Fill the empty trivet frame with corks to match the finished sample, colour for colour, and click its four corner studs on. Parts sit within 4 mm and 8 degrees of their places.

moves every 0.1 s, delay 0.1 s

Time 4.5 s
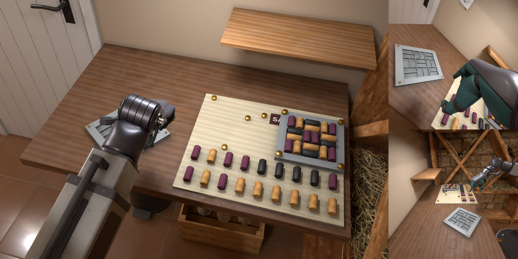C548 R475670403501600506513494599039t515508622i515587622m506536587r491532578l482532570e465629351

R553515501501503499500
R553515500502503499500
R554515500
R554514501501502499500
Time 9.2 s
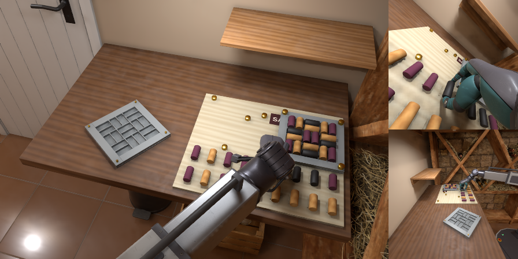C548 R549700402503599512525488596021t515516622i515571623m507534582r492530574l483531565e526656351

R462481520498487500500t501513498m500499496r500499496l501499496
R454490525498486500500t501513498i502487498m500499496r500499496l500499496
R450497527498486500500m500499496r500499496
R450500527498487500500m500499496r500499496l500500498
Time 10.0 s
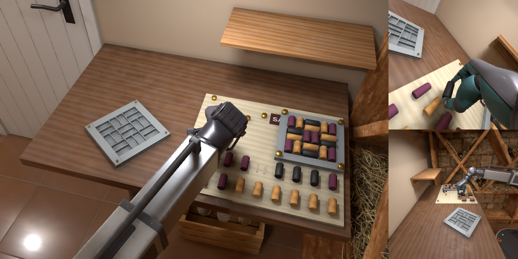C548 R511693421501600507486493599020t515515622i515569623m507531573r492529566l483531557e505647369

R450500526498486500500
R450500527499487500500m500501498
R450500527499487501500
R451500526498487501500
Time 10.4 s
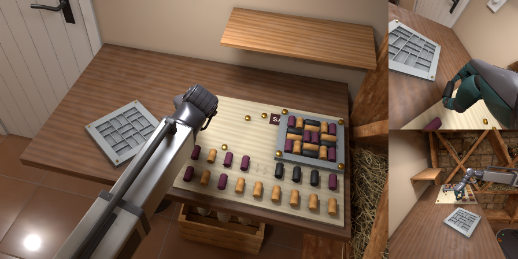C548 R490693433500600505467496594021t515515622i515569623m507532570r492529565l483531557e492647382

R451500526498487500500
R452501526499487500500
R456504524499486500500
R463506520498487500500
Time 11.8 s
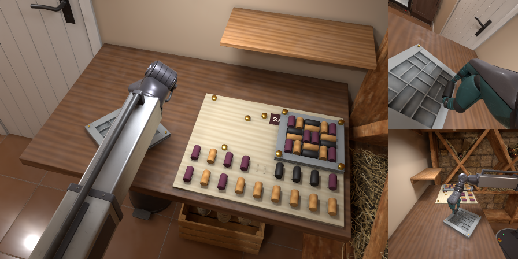C548 R458697449500600500437500578021t515515622i515569623m507533570r492529565l483531557e471649406

hold
R500500500
hold
R500501500
R501507500
R501514500500501500500
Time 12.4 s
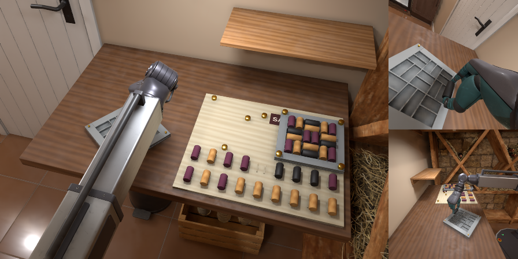C548 R459697449500600500437500578021t515515622i515569623m507533570r492529565l483531557e471649406

R501517501
R500515501
R500511500
R500507500
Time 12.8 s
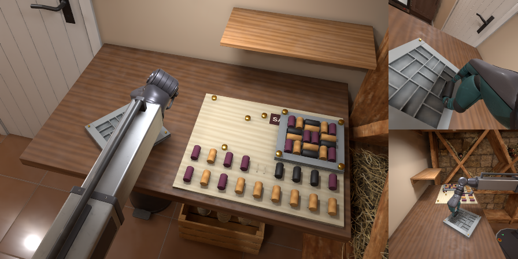C548 R459704449500600500438500578021t515515622i515569623m507533570r492529565l483531557e472654406

hold
Rt502514497r500500498l501500500
hold
R501500500
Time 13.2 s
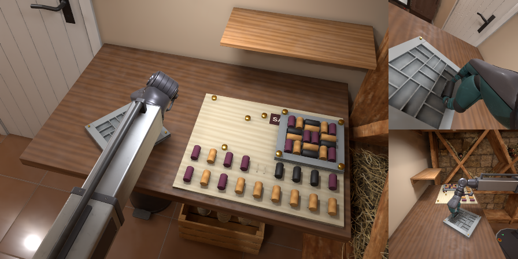C548 R459705449500600500438500578020t515516622i515570623m507533570r492529564l483531556e471656406

Rt501510499i501490499
R500501500t500503500i500496500r500500499
R500501500t500499500i500499500r500500501l500500501
Ri500501500r500500501
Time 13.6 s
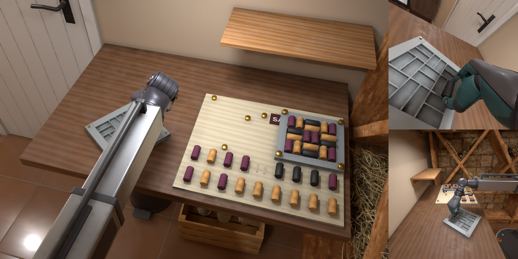C548 R459706449500600500438500578021t515515622i515571623m507533570r492528564l483531556e472656405

Rt500499500r499500500
Rt500499500i500501500r500500499
Rt500497500i500503500
Rt500494500i501509500m500500504r500500503l500500503
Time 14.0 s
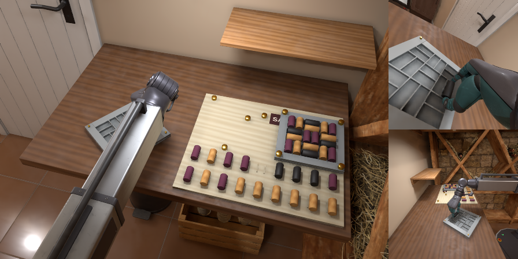C548 R459706449500600500438500578024t515514622i515572623m507533570r492528565l483531557e472656405

R500498500t500492500i500513500m500501507r499501506l500500505
R500489500t500492500i500512499m500502512l500501510
R503480499500502500500t500496500m500502508l500500506
R514478491501508500500t500499500m499503508r500501503
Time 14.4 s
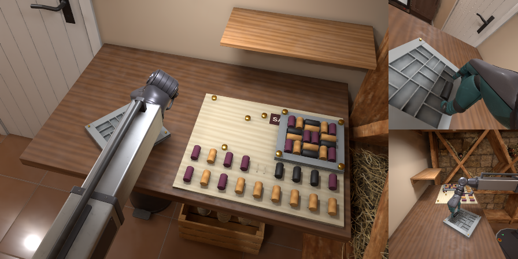C548 R459704449500600500438500578038t515506622i515584623m507533577r492529570l483531562e472655405

R527481481501515500500t500502500m499502506r500501503l500500502
R537488474502519501500t500503500r500501503l500501503
R542494471502519501500t500503500r500501503
R545499469502519500500r500501503l500501502
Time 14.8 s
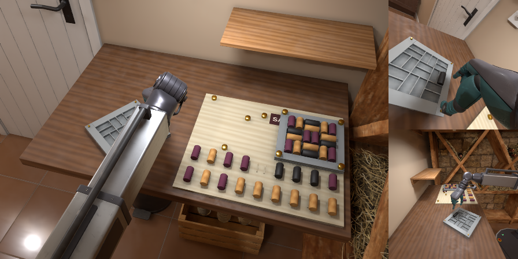C548 R469696442499600503454497589041t515506622i515587623m506536585r492530575l482531566e476648394

R546500468502519500500l500501502
R545501468503519500500l500501504
R545501469502519500500
R545501470502519500500l500500502
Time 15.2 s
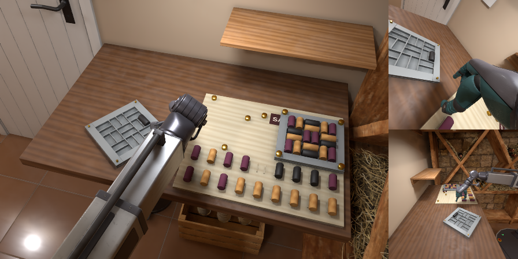C548 R488695428500600507481493598039t515508622i515587623m506536586r492531577l482532568e486649376

R544502470502519500500
R539504473502519500500
R534505477502519500500
R524507484501515500500
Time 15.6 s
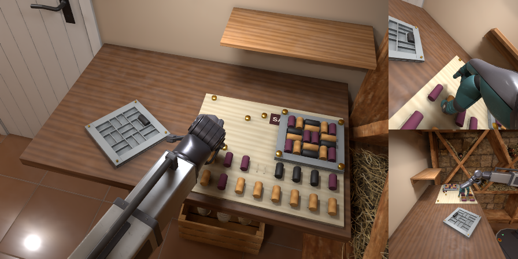C548 R507696415501599510509490599039t515508622i515587623m506536586r492531578l482532570e494651362

R513508491501511499500
R506506496
hold
hold
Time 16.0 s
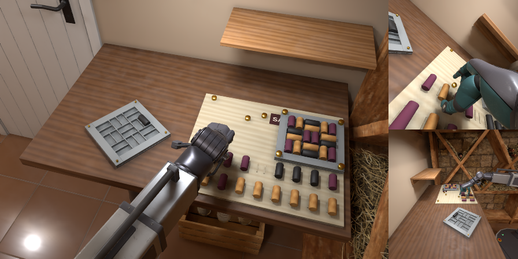C548 R514699410503599512525487596039t515508622i515587623m506536586r492531578l482532570e494654356

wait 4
R499501502
hold
R500500501
hold
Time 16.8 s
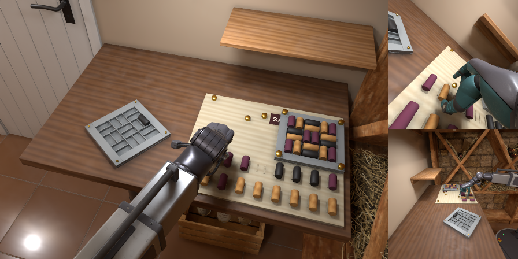C548 R514699410503599512525488596039t515508622i515587623m506536586r492531578l482532570e494654357

R500501500i500497500
R500507501t500504500i500494501
R500513502t500507500i500491501
R500514502t500510500i500490500m500500501
R500512501i500490500
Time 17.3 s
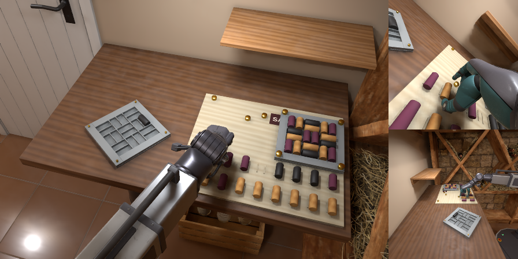C548 R514703411503599512525488596031t516512622i515580623m506536586r492531578l482532570e494656357

R500508501500501500500t500506500
R500505501t500505500i500494500
Rt500497499m500500499
Rt500501499i501490499m500499497r500499497l501500498
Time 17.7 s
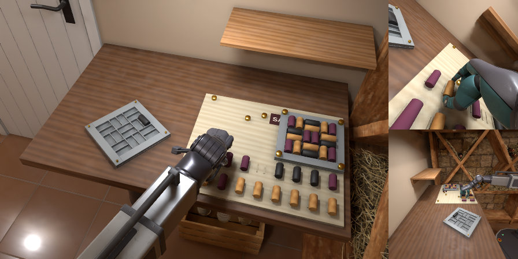C548 R514706411503599512526488596022t515518623i515574623m506536587r492531578l482532570e494659357

Rt500507498i501487498m501498496r500499496l501499496
R500498500t501510498i501490498m501498496r500499496l502499496
R500489500t501516497i501489498m500498496r500499496l502499496
R498480502499499500500m500498496r500499496l502500496
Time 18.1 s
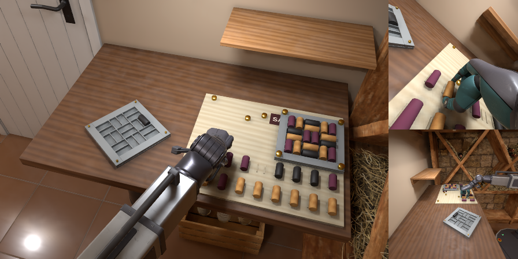C548 R514705411503599512526488596022t515515622i515570623m507534583r492531575l483531567e494659357

R490475507499493500500t501513498i501487499m500499496r500499496l501499496
R480475513498486500500m500499496r500499496l501499496
R468482519498483500500m500499496r500499496l500499496
R460490523498483500500t501512498m500499496r500499496
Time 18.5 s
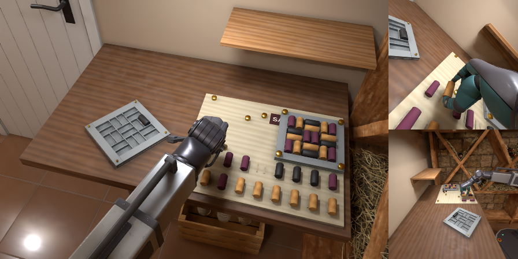C548 R510696413502599511516489598020t515516622i515570623m507533579r492529571l484530562e493651360

R457496525498483500500i502489498m500499496r500499496
R456499526498483500500m500499496r500499496l500501499
R456500525498483500500
R457500525498483500500i501489498m500500497r500500497l500501499
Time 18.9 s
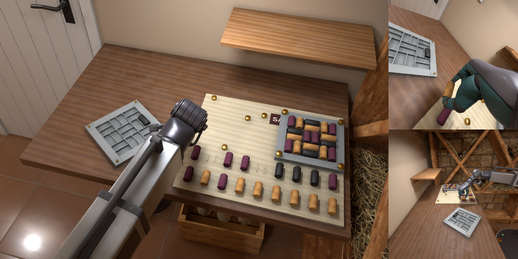C548 R489693424501600507488493599020t515515622i516569623m507531573r492528567l483530558e485647370

R457500525498483500500
R457501525498483500500
R457502525498483500500t501514497m500501498r500501498
R458503525498483501500
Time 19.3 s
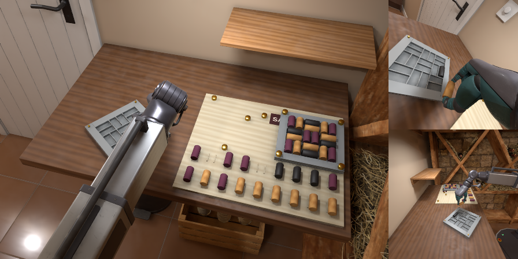C548 R471693435501600504464497593020t515515622i515570623m507532571r492528565l483531557e476646384

R462506522498483501500
R468508518498484500500t500512498r500500498
R479510513498487500500
R489511507499490500500
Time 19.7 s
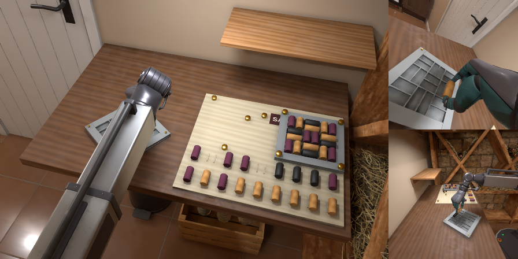C548 R456696443500600501442500582020t515516622i515570623m507532570r492529564l483531557e468647397

R496507503
hold
R500500500
hold
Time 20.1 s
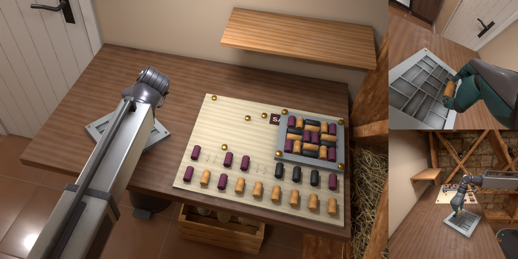C548 R454698444500600500437500578020t515516622i515570623m507532570r492529564l483531557e467650401

hold
hold
R501500500
R502500500
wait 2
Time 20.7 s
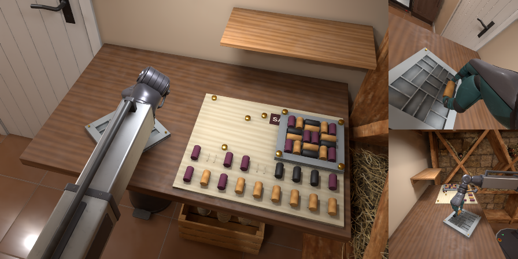C548 R454698444500600500437500578020t515516622i515570623m507532570r492529564l483531557e467650401

hold
R499506501
R498513502500501500500
R499515502
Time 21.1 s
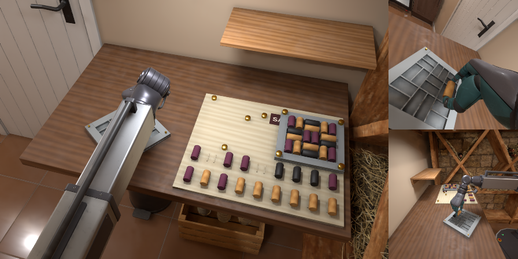C548 R454699444500600500437500578020t515516622i515570623m507532570r492529564l483531557e467650401

R500513501
R500510500
R500506500
Rt501513498
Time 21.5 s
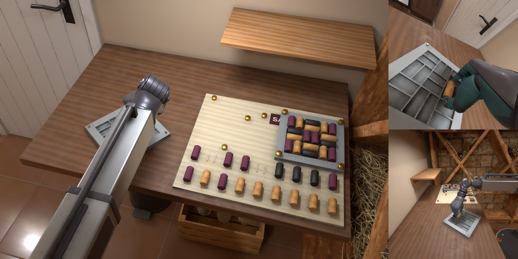C548 R454705445500600500438500579020t515516622i515570623m507532570r492529564l483531557e466655401

hold
R500500500
hold
Rt501510499i501491499
R500501500t500503500i500497500r500500499
Rt500499500i500501500r499500500
R501501501r499500500
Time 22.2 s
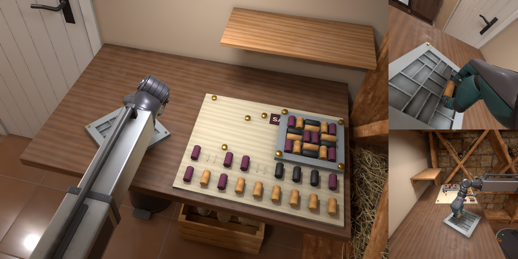C548 R453705445500600500438500579021t515516622i515571623m507532570r492529564l483531557e466656401

Rt500499500r500500499
Rt500499500i500501500r501500500
R500500500t500497500i500503500
Rt500494499i500509499m500500504r500500503l500500504
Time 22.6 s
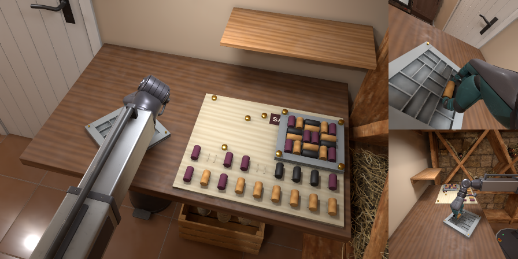C548 R454706445500600500438500579024t515514622i515572623m507532570r493528564l483531557e467656401

R500498500t500492500i500513500m500501507r499499505l500500505
R500489500t500493500i500512499m500502512r499501508l499501509
R502480498500501500500t500497500m500502508l500500505
R512478489501507500500t500501500m499503508
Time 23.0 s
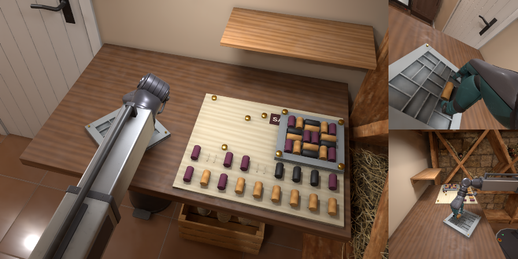C548 R454702445500600500438500579039t515506622i515586623m507534579r492529571l482531563e466654401

R524481479501513501500m499502506r500501503l500501502
R532487470502516501500t500502500r499501503l500501502
R536495465502517501500l500501502
R539499463502517500500m500501502r499501503l500501505
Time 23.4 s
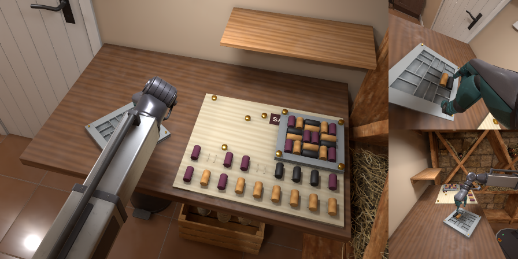C548 R464696435499600503454497589039t515507622i515587622m506536585r492530575l482532566e471648390

R539500463502517500500l500501502
R539500463502516500500r500501502l500501502
R538500464501516500500l500500502
R538500465501517500500l500500501
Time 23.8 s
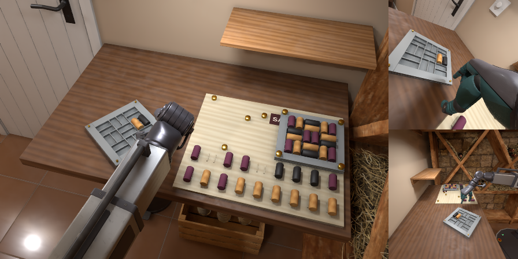C548 R481695419499600507477494597039t515508622i515587622m506537587r491531578l482533569e479649369

R539501464502517500500l500500501
R538501464502516500500l500500501
R538502464501517500500
R534504468501517500500
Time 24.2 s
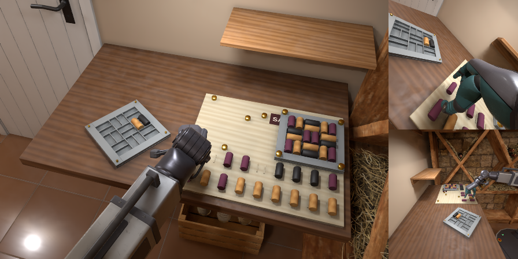C548 R497695403501600510502490600039t515508622i515587622m506537587r491531579l482532570e485650352

R529506472501516500500
R520507481501513500500
R512508490501509499500
R505505497500505499500
